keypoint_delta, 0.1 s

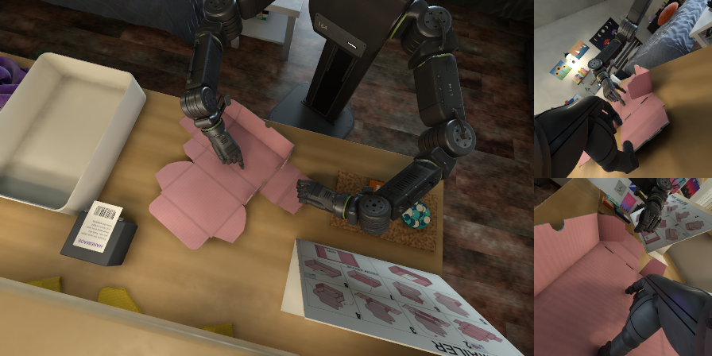R -64 700 296, -1 100 0, 66 1 -75, 60, tips 13 -10 102, 13 89 104, 5 36 62, -8 34 55, -18 33 50. L 149 663 165, -36 93 9, 76 34 -55, 17, tips 14 -19 90, 14 -59 91, 5 -37 62, -8 -34 55, -18 -33 50. Base. Camera 711, 6 95 31, 100 -6 0

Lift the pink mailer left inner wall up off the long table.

R499513500513501489493500511t504505501i502502498m500500500r500500500l500500500 L516538488475492513484490503t500494499i501505499m500500499r500500499l500500499 B500500500
